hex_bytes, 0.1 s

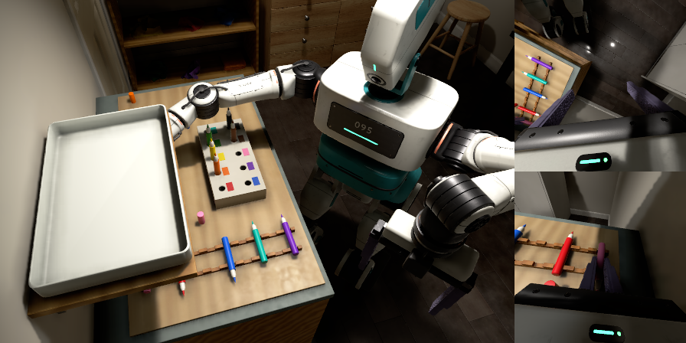R -290 900 411, 21 62 -76, -96 0 -26, 17. L 263 649 269, 0 100 0, 79 0 -61, 128. Base. Camera 929, 0 77 64, 100 0 0

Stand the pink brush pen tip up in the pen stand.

8667A57BD7F281D800FFF800800800800800800000800800800
